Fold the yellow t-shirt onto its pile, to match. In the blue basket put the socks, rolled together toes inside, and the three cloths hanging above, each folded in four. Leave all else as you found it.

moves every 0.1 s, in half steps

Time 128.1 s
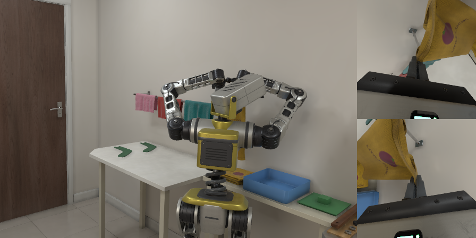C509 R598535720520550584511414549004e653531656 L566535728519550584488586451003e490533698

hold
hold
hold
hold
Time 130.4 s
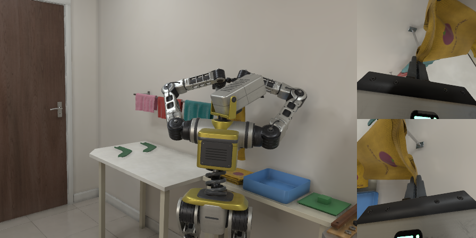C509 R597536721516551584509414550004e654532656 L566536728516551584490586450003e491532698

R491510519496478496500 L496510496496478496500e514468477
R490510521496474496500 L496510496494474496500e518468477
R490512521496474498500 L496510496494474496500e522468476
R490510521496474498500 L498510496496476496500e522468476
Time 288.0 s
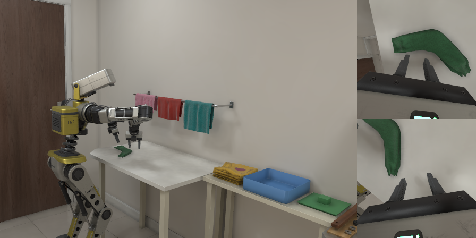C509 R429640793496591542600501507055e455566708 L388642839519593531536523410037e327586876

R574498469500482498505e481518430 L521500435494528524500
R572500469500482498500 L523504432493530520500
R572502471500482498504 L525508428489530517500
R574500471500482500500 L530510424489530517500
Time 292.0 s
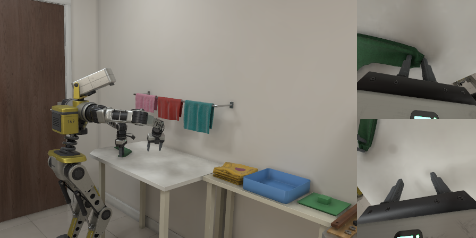C509 R463640780486591540594500533071e450571692 L402661804501600504483504401027e355598856

L502504506498500500492
L502504506
L500504506500500500496
L500506506
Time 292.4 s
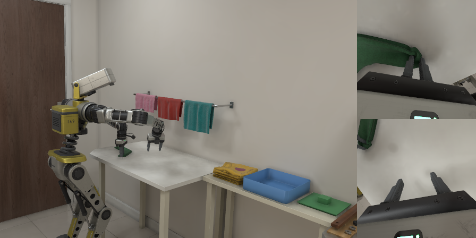C509 R463640780486591540594500533071e450571692 L403661805501600504483504401015e354598856

L500506506500500500494
L501504508
L501506508500500500497
L501506508
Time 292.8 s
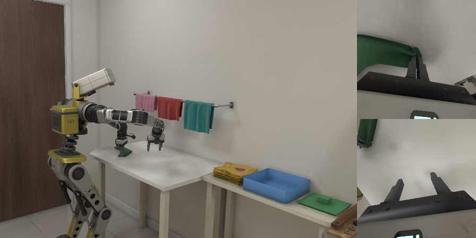C509 R463640780486591540594500533071e450571692 L403661806501600503483504401004e354597857

L499504508
L499506508
L499506508
hold
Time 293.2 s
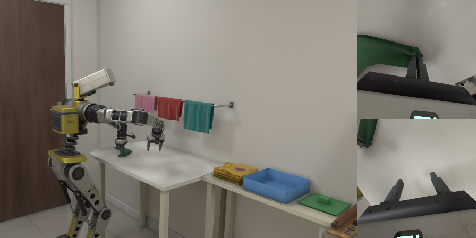C509 R463640780486591540594500533071e450571692 L403660807501600503483504402004e354597857

hold
L500506504
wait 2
L500490502498498502500
L500480504494498504500
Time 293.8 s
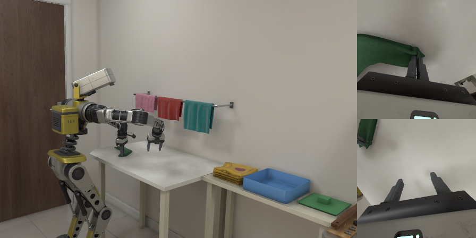C509 R463640780486591540594500533071e450571692 L403659807500600502484502401004e353597858

L500476506490498503500
L499476508486500503500
L501474510482500503500
L503478512480500503500
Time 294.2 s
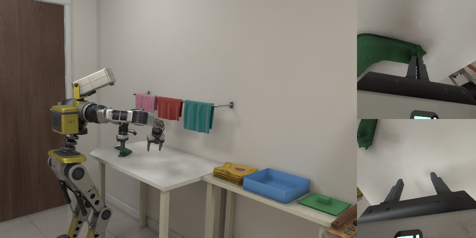C509 R463640780486591540594500533071e450571692 L403654809498600491484491402004e350596861

L501488508486500503500
L500496502494500502500
hold
hold
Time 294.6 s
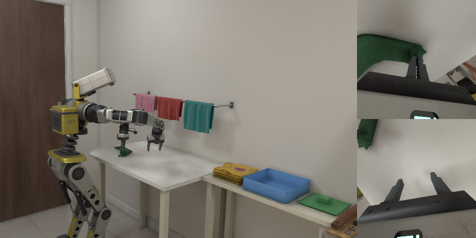C509 R463640780486591540594500533071e450571692 L403653810497599486484486402004e348596862

L500496504492500501500
L501494510484500503500
L503492516474500504500
L503492516468500504500
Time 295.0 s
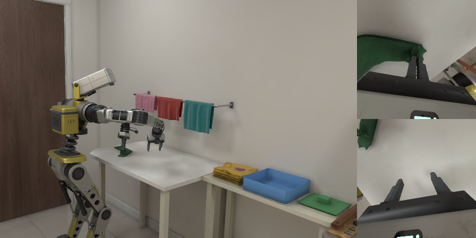C509 R463640780486591540594500533071e450571692 L404651812495596472485472405004e345597864

L503496518464500505500
L503500520464500505500
L505504520464500505500
L505508520466500505500
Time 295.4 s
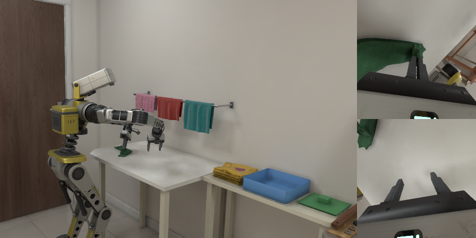C509 R463640780486591540594500533071e450571692 L404651816492585447486447416004e340602865

L503514520467500506500
L503516518469500506500
L503514514476500504500
L503510508484500503512
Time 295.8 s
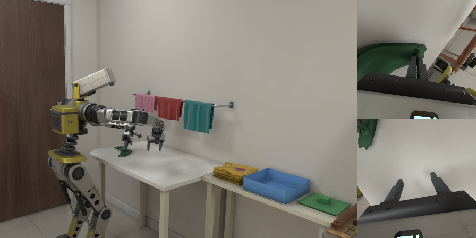C509 R463640780486591540594500533071e450571692 L405654820489572431488431429004e339607863

L500502502
L498492500500500500516
L500482500
L502478504500500500500
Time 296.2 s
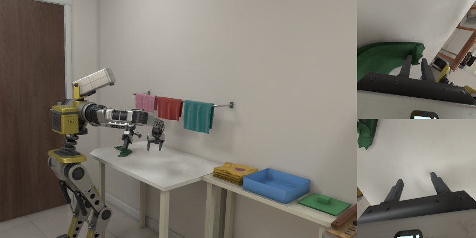C509 R463640780486591540594500533071e450571692 L405652820489571430488430430025e339607863

L503476512
L503472518
L504466524e501474512
L504464526
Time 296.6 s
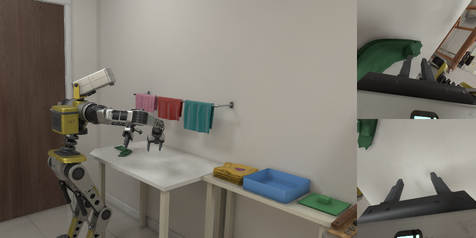C509 R463640780486591540594500533071e450571692 L406646824489571430488429430025e340604864

L503476518
hold
hold
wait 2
L499502492508500499500
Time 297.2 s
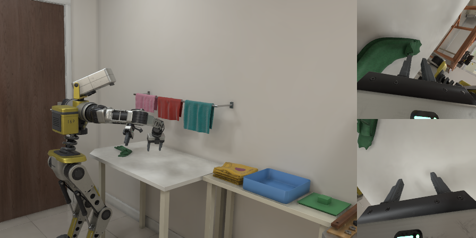C509 R463640780486591540594500533071e450571692 L406644826489571430489429430025e340602865

L497502486516500497503
L497500480526500496500
L496502476533500494500
L496502470534500495500
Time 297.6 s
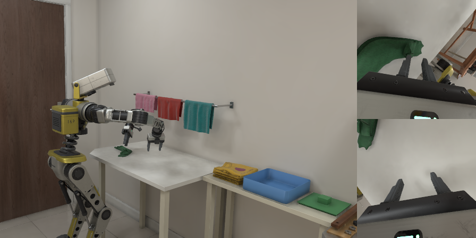C509 R463640780486591540594500533071e450571692 L405644822491582444487443419028e340599867

L496502470534500495500
L496504470534500495500
L494506469535500493500
L493512465534500495500
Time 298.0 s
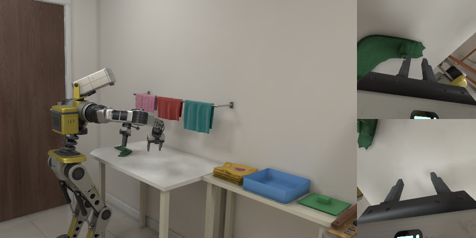C509 R463640780486591540594500533071e450571692 L404645815495594467485467407028e343595866

L493520461534500495500
L495530464534500495500
L496536472533500494500
L497540482524500496500
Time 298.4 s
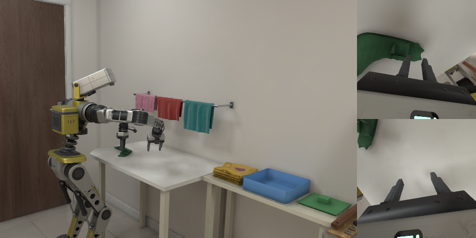C509 R463640780486591540594500533071e450571692 L403651808499600492484492402028e351594861

L497540488514500497500
L498538494508500499500
L500532498
L500518500502500500500
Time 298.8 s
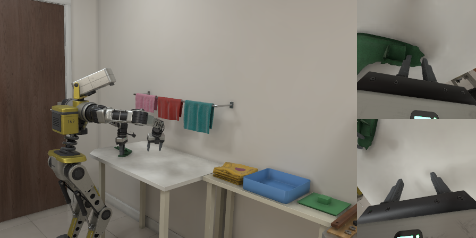C509 R463640780486591540594500533071e450571692 L403659806500600500484500401028e353597858

hold
hold
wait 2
L500504500
L500506500
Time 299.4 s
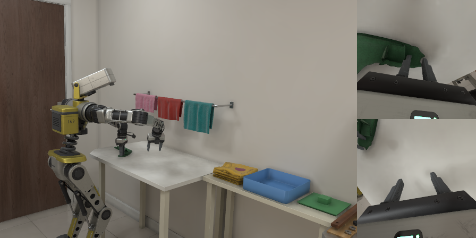C509 R463640780486591540594500533071e450571692 L403660806500600500484500401028e353597858

L500506500
L500506500
L500506500
L500506500
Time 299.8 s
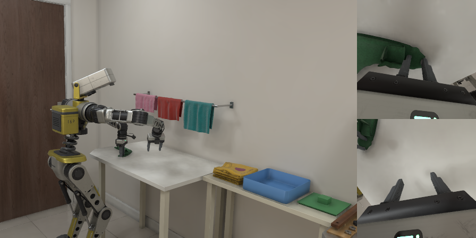C509 R463640780486591540594500533071e450571692 L403661806500600500484500401028e353598858

L500506500
L500506500500500500495
L500506502
L500506504500500500495
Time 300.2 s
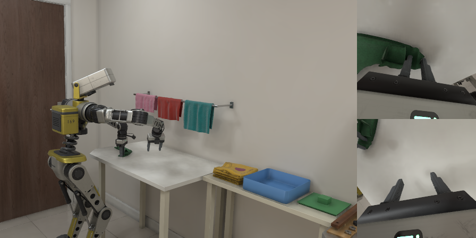C509 R463640780486591540594500533071e450571692 L403661807500600501484501401019e353598858

L500506506
L500504506498500500495
L501506508
L502506506500500502496
